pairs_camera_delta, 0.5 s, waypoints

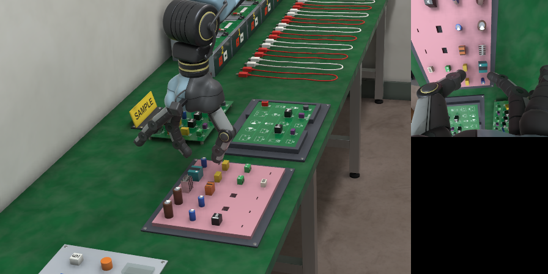R -15 27 1429, 4 88 47, -90 -17 40, 46, tips 0 -42 176, 30 124 157, 0 27 178, -30 124 157. Camera 736, -9 -89 -45

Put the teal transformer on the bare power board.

position x=-8 y=+16 z=+12 rotation rx=-0.2 ry=-5.3 rz=-2.0 grip=-14 thumb thumb_x=+0 thumb_y=+11 thumb_z=+0 index index_x=+0 index_y=+1 index_z=+0 middle middle_x=+0 middle_y=-3 middle_z=+0 ring ring_x=+0 ring_y=+1 ring_z=+0
